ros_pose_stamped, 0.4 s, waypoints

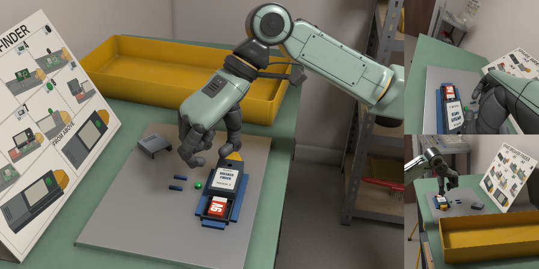R 586 -62 75, 4 2 -100, 92 40 4, 18, tips 22 29 129, 23 80 131, 8 52 90, -13 48 79. Camera 722 608 600, -15 -81 -56, -98 18 0
pose: {position: {x: 0.5863, y: -0.0621, z: 0.0750}, orientation: {x: 0.548, y: 0.836, z: 0.020, w: 0.010}}
gripper: {position: 0.0175}
thumb: {thumb_x: 0.0223, thumb_y: 0.0292, thumb_z: 0.1288}
index: {index_x: 0.0231, index_y: 0.0798, index_z: 0.1308}
middle: {middle_x: 0.0076, middle_y: 0.0519, middle_z: 0.0895}
ring: {ring_x: -0.0133, ring_y: 0.0482, ring_z: 0.0792}

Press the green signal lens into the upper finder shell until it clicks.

pose: {position: {x: 0.6017, y: -0.0626, z: 0.0770}, orientation: {x: 0.366, y: 0.930, z: 0.033, w: 0.012}}
gripper: {position: 0.0119}
thumb: {thumb_x: 0.0221, thumb_y: 0.0342, thumb_z: 0.1291}
index: {index_x: 0.0228, index_y: 0.0772, index_z: 0.1308}
middle: {middle_x: 0.0076, middle_y: 0.0520, middle_z: 0.0895}
ring: {ring_x: -0.0133, ring_y: 0.0489, ring_z: 0.0789}
